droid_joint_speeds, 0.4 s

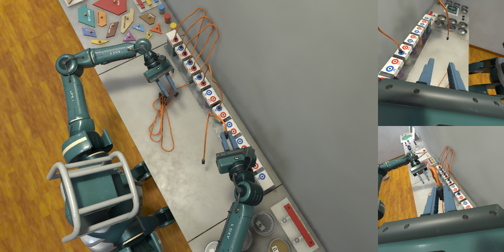R joints 147 35 -121 85 -6 48 -45, 484 -29 539, 26 87 -43, 96 -28 0, 12. L joints 128 77 -121 96 -25 72 -72, 439 279 317, 12 -86 -50, -99 -13 0, 30. Torso joints 327. Base. Camera 236 -161 1429, 17 23 -96, 88 -48 4

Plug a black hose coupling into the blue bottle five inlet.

[0.00, 0.00, 0.00, 0.00, 0.00, 0.00, 0.00, 1.00, 0.00, 0.00, 0.00, 0.00, 0.00, 0.00, 0.00, 0.72, 0.000, 0.002, -0.052, 0.000]
